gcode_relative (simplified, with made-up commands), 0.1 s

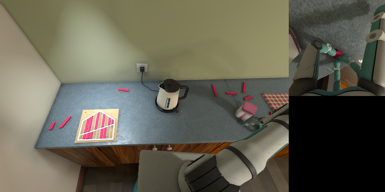R 423 -585 7, 0 1 -100, -100 -5 0, 17, tips 0 -17 132, 112 -36 130, 10 13 133, -9 13 133, -109 -35 133. Base. Camera 15 187 905, 59 3 -81, 6 -100 0

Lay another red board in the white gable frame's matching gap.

G91 G1 X0.0 Y0.0 Z7.8 A0.0 B0.0 C0.0 S1.8
M100 (thumb) 0.0 1.4 0.3
M100 (middle) -1.3 -1.5 0.0
M100 (ring) 0.3 -1.7 0.6
